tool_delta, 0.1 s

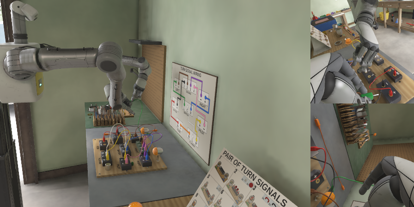R -130 462 1448, 67 71 21, -31 0 95, 14, tips 15 29 134, 16 71 135, 7 47 81, -11 44 71. L -136 417 1582, -36 93 -4, -12 0 99, 0, tips 17 -39 134, 17 -62 135, 7 -49 68, -12 -47 60. Base. Camera 680, 1 27 96, 100 -3 0

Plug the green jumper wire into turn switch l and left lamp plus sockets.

R501509501500500500501t500500500i500500500m500500500r500500500 L478501452501492497501t501483494i503517494m500500500r500500500 B500500500
